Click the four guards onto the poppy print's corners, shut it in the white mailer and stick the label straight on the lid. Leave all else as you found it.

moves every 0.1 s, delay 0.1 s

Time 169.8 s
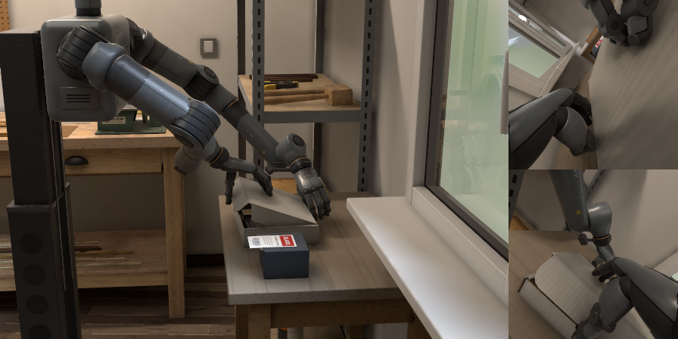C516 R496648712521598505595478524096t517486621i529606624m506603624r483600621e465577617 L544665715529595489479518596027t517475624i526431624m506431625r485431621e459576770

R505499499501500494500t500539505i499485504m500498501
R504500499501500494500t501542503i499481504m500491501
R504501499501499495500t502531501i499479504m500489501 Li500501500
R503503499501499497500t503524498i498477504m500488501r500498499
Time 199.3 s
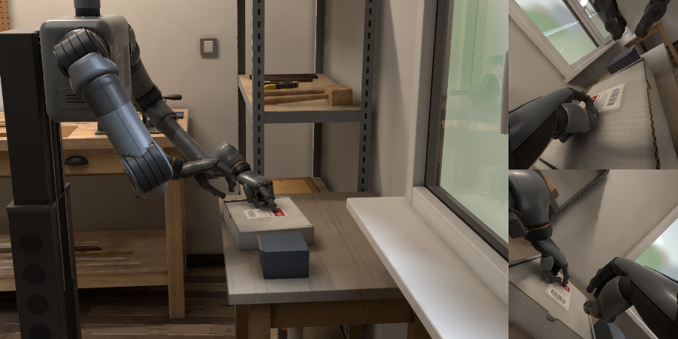C516 R480639694564576493576437514015t517531623i525562625m506562625r486562621e440599606 L506665719527592472434539564000t535422594i530389621m506460565r487462559e413591791

L500499502505499504500
L495498501504499504500i499509502
L489498500
L483501498t500500499
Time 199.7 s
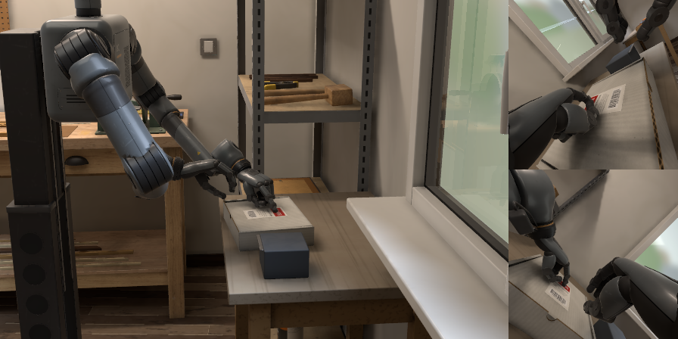C516 R480640693564576493576437514015t517531623i525562625m506562625r486562621e440599606 L505664719524594476433534565000t535423595i529393622m506460565r487462559e415587794

L481506497i500505501
L487511498i500503501
L494514499
L497512499i500505502
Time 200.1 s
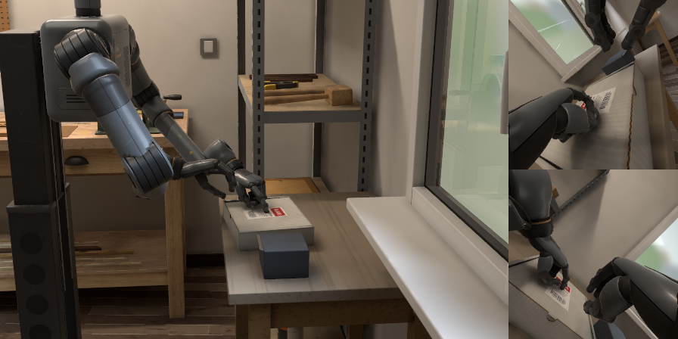C516 R480639694564576493576437514015t517531623i525562625m506562625r486562621e440599606 L500665718525594476432535565000t535423594i529391620m506460565r487462559e409589793

hold
L498504498i499508503
L497498497t500500501
L490494496i499509503
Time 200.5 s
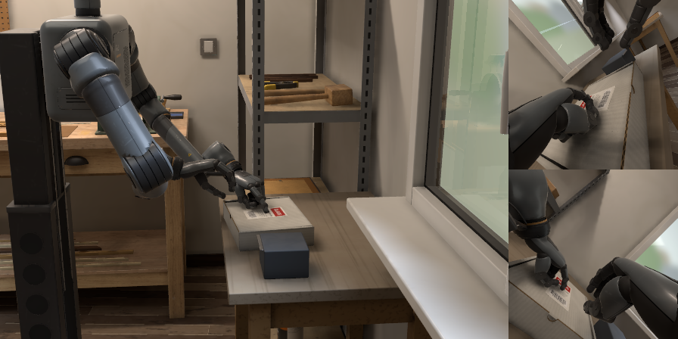C516 R480640694564576493576437514015t517531623i525562625m506562625r486562621e440599606 L499665718525594475432535565000t535423594i530389620m506460565r487462559e409589794

L482493496i499507503
L478497495i500505502
L480503496501500500500i500499500
L488509498i501495498
